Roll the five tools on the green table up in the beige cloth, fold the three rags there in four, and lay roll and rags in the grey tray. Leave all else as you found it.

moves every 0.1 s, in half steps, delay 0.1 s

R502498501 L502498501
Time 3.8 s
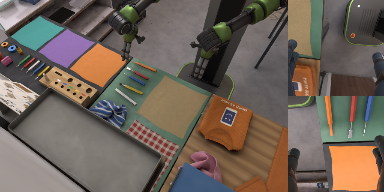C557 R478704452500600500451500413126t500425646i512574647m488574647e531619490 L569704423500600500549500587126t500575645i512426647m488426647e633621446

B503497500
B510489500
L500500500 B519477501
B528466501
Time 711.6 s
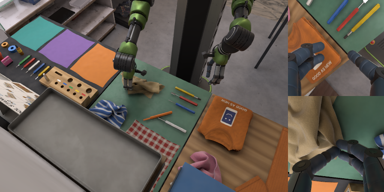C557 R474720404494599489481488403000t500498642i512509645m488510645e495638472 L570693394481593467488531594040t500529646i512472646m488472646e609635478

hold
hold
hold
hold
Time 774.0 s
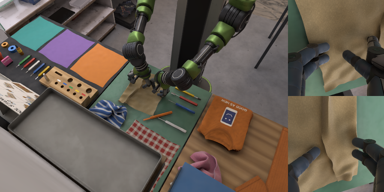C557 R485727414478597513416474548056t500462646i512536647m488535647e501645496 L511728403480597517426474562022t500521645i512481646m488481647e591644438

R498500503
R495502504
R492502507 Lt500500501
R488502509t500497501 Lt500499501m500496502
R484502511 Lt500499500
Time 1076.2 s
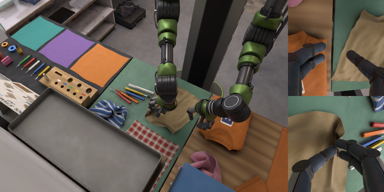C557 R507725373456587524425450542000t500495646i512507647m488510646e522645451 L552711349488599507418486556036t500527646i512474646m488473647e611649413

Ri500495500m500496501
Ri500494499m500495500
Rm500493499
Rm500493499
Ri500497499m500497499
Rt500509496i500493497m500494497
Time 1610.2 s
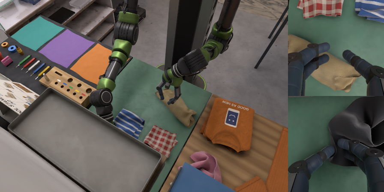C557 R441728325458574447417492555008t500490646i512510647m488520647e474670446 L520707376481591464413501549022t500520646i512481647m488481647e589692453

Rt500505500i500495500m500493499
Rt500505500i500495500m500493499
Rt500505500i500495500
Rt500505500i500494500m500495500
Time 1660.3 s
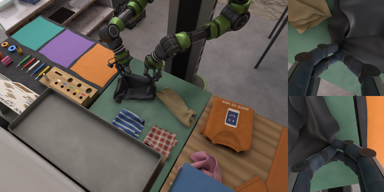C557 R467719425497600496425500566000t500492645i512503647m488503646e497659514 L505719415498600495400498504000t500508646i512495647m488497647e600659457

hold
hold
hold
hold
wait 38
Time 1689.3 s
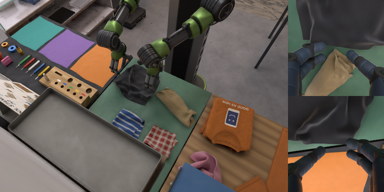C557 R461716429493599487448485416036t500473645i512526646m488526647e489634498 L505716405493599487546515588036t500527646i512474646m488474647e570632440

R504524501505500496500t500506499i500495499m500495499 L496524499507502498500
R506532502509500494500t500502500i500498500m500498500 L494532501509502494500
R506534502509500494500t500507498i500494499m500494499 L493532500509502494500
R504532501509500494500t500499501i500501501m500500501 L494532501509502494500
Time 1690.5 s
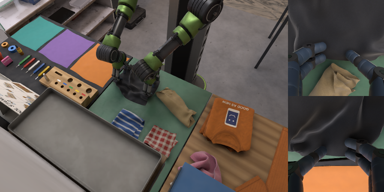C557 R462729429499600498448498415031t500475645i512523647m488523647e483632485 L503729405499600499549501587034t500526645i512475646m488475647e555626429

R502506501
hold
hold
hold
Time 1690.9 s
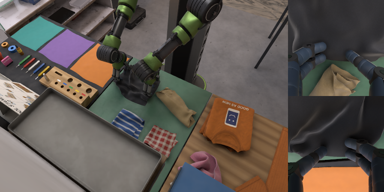C557 R462729429499600499448498415031t500476645i512523646m488523647e483632484 L503729405500600499549501587033t500526645i512475646m488475647e554625429

Rt500504501i500495500m500495500 Lt500496500i500504500m500505500
R500504500500500500500 L500506500
R498506499m500495500 Li500504500m500505500
R498506496t500505500i500495500m500495500 L501506498t500496500i500504500m500505500
R498506496t500505500i500495500m500495500 Li500504500m500504500
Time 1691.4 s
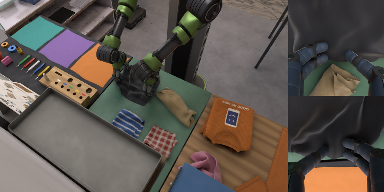C557 R462729429500600499448499415022t500479645i512519646m488518647e483632484 L503730405500600499549501587026t500522645i512479646m488480646e554625429

R498506496m500495500 L501506498t500497500i500504500m500504500
Rt500504500i500496500m500495500 Lt500497501i500504500m500504500
R498504499t500504500i500496500m500495500 Lt500497501i500504501m500504501
R498504499i500496500m500496500 L503504500t500497501i500504501m500504501
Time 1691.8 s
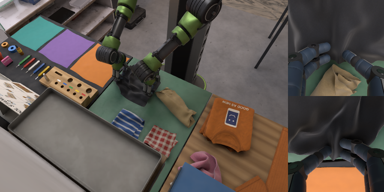C557 R462729428500600499448499415013t500484645i512515646m488513646e483632483 L502730404499600499549501587019t500519645i512483646m488484646e554625428

R500504497t500503500i500496500m500496500 Lt500496500i500505500m500504500
R500504497t500503501i500496501m500496501 L503506500t500496501i500506500m500505500
R500504497t500503501i500496501m500496501 Lt500496501i500506500m500505500
Rt500503501i500496501m500496501 L503506500t500496501i500505500m500505500
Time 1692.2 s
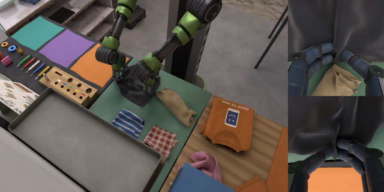C557 R461729427499600499448499415002t500489645i512509646m488508646e482631482 L502729404499600499549501587009t500514645i512488647m488489647e554625428

R500506500t500504500i500495500m500495500 L503506500t500501500i500506500m500505500
R498506499t500505500i500494500m500494500 L501506498i500506500m500505500
Rt500500499i500494500 Li500506499m500505500
Rt500502499i500498499m500498499 Li500506499m500505500
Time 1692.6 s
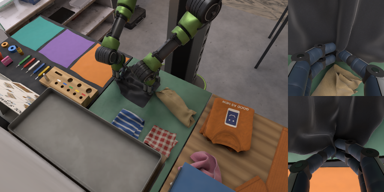C557 R461729427499600499448499415000t500490646i512506647m488505647e482631482 L502729403499600499549502587004t500514645i512492647m488493647e553624428

R500508500t500509497i500494497m500493497 Li500502499m500501500
Rt500516494i500490495m500490495 Lt500494498i500505498m500504498
Rt500519492i500487494m500487494 Lt500488496i500509496m500507496
Lt500485494i500512495m500510495
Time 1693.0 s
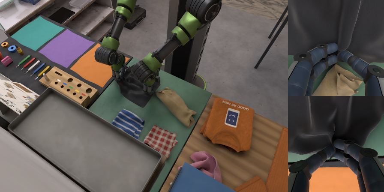C557 R461729427500600499448499415000t500490646i512505647m488504647e482631481 L502730403499600499549502587000t500513645i512495646m488498646e553624428

hold
hold
R502496501497500500500 L503494500499500502500
R500488503495500504500 L503484500496500502500
R502478504495500504500 L506476499495500504500
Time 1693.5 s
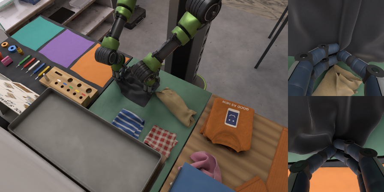C557 R461729427499600498448498415000t500490646i512504647m488504647e482632483 L502729403499600498549502587000t500511644i512497646m488499645e555625429

R501472506494500505500 L507470500492500504500
R504468505492500504500 L507470500492500504500
R502470507492500504500 L506470502492500504500
R502470504493500502500 L504472501495500504500
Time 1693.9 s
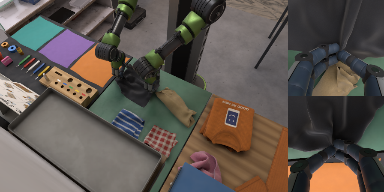C557 R461724427497600494448493415000t500491646i512504647m488504647e485633489 L503725403497600494549507587000t500511644i512497646m488499645e561629434

R500472503495500504500 L506474499495500504500
R500480503 L504480498
hold
hold
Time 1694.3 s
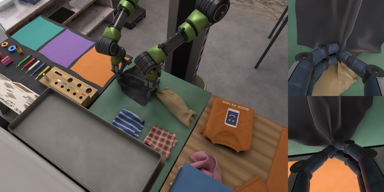C557 R461720428495600491448490415000t500491646i512504647m488504647e487634492 L504720403495600492549510587000t500511644i512497646m488499645e565630436

hold
hold
R500496500 L502496501
R501480498495500504500 L503482500495500504500
R501462498491498506500 L504464498491500506500
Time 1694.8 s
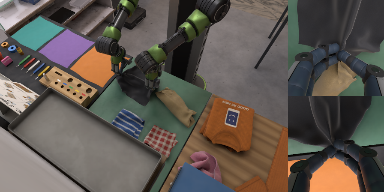C557 R460719427495599491448489415000t500491646i512504647m488504647e487634493 L504719403495599491549510587000t500511644i512497646m488499645e565630436

R503452500487498508500 L504452498487500508500
R500448500487498508500 L504448498487500508500
R500450497487498508500 L502450497487500508500
R495452494487498508500 L500452493487500508500
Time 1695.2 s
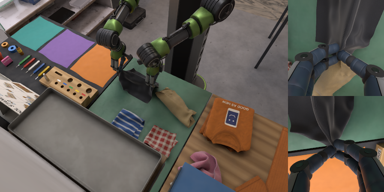C557 R460711427491598483450480416000t500491646i512504647m488504647e490634499 L504711402490598483548519585000t500511644i512497646m488499645e572632441

R494454491487498508500 L496452489487500508500
R492454487487500508500 L494454485488500506500
R492452484488500506500 L490452483488500506500
R489452479490500507500 L489452479488498506500
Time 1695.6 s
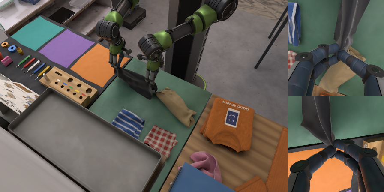C557 R459703424487596476451472417000t500491646i512504647m488504647e491634503 L503703399486596476547527584000t500511644i512497646m488499645e575633443

R486454472490500507500 L487456475488498506500
R484460468490500507500 L485460471488500506500
R484468468488500506500 L483468467488500506500
R483476467488500506500 L483474467488500506500
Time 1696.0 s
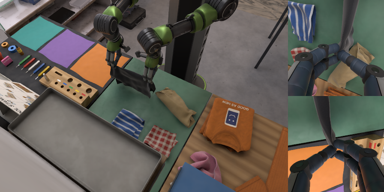C557 R456696419483594469453465419000t500491646i512504647m488504647e491634501 L500696394483594469546535582000t500511644i512497646m488499645e574633443

R481484468491500506500 L481484466491500506500
R481490466 L481490466
R479492464496500502500 L481494463496500502500
R477494460 L479494461
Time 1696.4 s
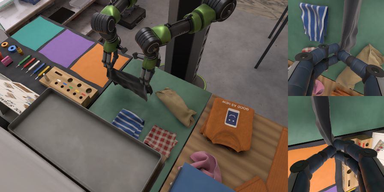C557 R453694414481592466454461421000t500491646i512504647m488504647e490634499 L497694389481592466545539580000t500511644i512497646m488499645e572633441

R477496457496500502500 L476496459496500502500
R477496457 L477496457
R477496455 L477496455
R477496457499500502500 L477496455499500502500
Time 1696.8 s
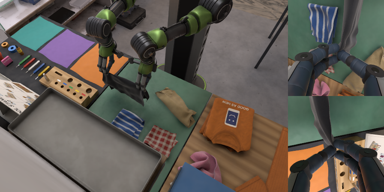C557 R448693405480591464454459421000t500491646i512504647m488504647e486633491 L492693380480591464545541580000t500511644i512497646m488499645e566630436

R484498468 L483498470
R492498484 L492498484497500500500
R500498497497500500500
hold
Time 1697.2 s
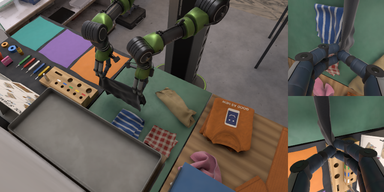C557 R446693401480591464454459421000t500491646i512504647m488504647e484632487 L490693376480591463545542579000t500511644i512497646m488499645e563629433

hold
hold
hold
hold
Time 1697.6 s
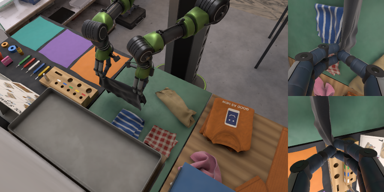C557 R446693401480591463454458422000t500491646i512504647m488504647e484633487 L490693376480591463545542579000t500511644i512497646m488499645e563629433

hold
hold
hold
hold
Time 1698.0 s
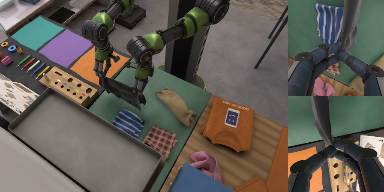C557 R446693401480591463454458422000t500491646i512504647m488504647e484633487 L490693376480591463545542579000t500511644i512497646m488499645e563629433

hold
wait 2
R493512500 L493512500
R484524498 L486524499
R481532498 L483532500
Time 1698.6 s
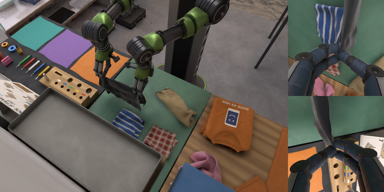C557 R445695401480591463454458422000t500491646i512504647m488504647e484632486 L488695376480591463545542579000t500511644i512497646m488499645e562629432

R486532499 L487532500
R496528505 L495528504
R503524510 L501524508499500502500
R510522517499500502500 L508522516
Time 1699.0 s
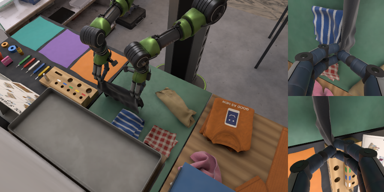C557 R443699401480591463454458422000t500491646i512504647m488504647e483632485 L486700375480591463545542579000t500511644i512497646m488499645e560628431

R513520522 L514522521
R515520524 L516520525499500502500
R515520524499500502500 L516520525
R515522524 L515522526499500502500
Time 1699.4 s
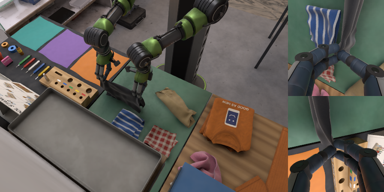C557 R445704404479590462454457422000t500491646i512504647m488504647e485633489 L489704379479590462544543579000t500511644i512497646m488499645e563629434

R515522526497500500500 L513522525499500502500
R515524526 L515524526
R517524528 L515522526499500502500
R517524528499500502500 L517522528
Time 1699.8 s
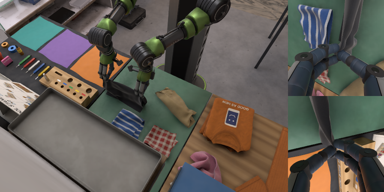C557 R447708409479590461454456423000t500491646i512504647m488504647e487634494 L491708384479590462544544579000t500511644i512497646m488499645e566631437

R518524529 L518524529499500502500
R518522529499500502500 L518524529
R518522529 L518524529497500500500
R517522530497500500500 L518522529
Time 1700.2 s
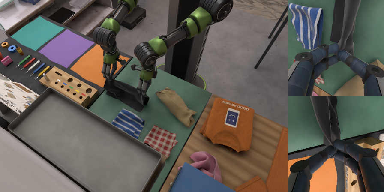C557 R450712413478589461455455423000t500491646i512504647m488504647e489634498 L494712388478590461544545578000t500511644i512497646m488499645e569632440

R517522530 L518522529496502502500
R517522530496500502500 L517522530
R518522529 L517522530498500503500
R517522530 L517522530
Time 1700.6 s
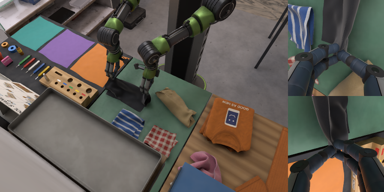C557 R453716419478589459455454424000t500491646i512504647m488504647e491635503 L496716393477589460544546577000t500511644i512497646m488499645e573633443

R517522530498500503500 L519524532499500502500
R519522532 L519522532497500500500
R519522532496500502500 L519522532496500502500
R519520534 L520520533
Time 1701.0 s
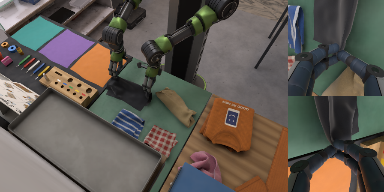C557 R456720424477588458456452424000t500491646i512504647m488504647e493634508 L499721399477588458543548577000t500511644i512497646m488499645e577634445

R521520536496500502500 L521520536498500503500
R522520537 L522522537498500503500
R522522537496500502500 L522520537496500502500
R521520536496500502500 L521520536
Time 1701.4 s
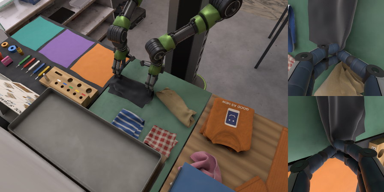C557 R459724430476587457456450425000t500491646i512504647m488504647e496634514 L503724405476587457542550576000t500511644i512497646m488499645e582634448

R519518534496500502500 L520516533496500502500
R517514530 L517514530
R517510528497500500500 L517512528498502503500
R516508525497500500500 L513510525
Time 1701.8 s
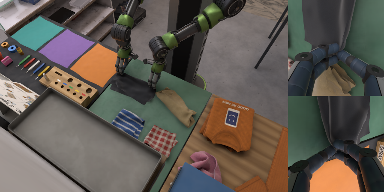C557 R462727435475586455456449426000t500491646i512504647m488504647e498633519 L506727410475586455542552575000t500511644i512497646m488499645e586634450

R513506522496500502500 L514508521499500502500
L508502513499500502500
R504502508
hold
